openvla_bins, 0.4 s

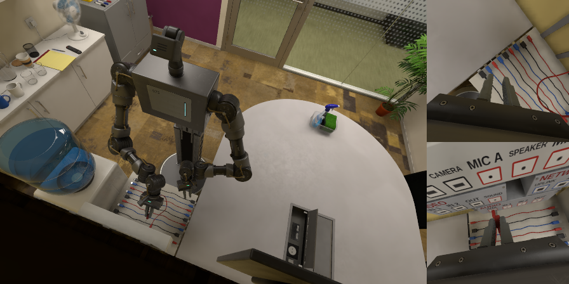R -343 385 1064, -28 89 36, -94 -33 9, 11. L -157 328 1227, -3 86 51, -93 16 -33, 21. Base. Camera 2128, 11 -52 -85

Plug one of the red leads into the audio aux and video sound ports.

124 137 126 128 128 129 1 128 128 128 128 128 128 48 128 128 128
